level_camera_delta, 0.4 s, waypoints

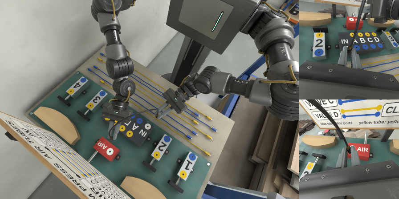R -112 619 118, -21 52 -83, -97 0 25, 12. L 84 631 219, -69 53 -49, -58 0 82, 12. Base. Camera 768, 6 91 42, 100 -7 0

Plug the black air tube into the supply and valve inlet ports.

R505533506500500500488 L504534505500500500489 B500500500
